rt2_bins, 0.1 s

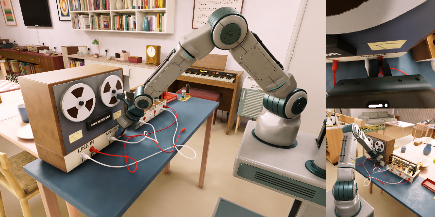R 641 273 850, 56 2 -83, 3 -100 0, 11. Base. Camera 137 806 1264, 45 -81 -38, -87 -49 3

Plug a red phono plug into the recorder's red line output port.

0 128 129 128 128 128 128 188 128 128 128
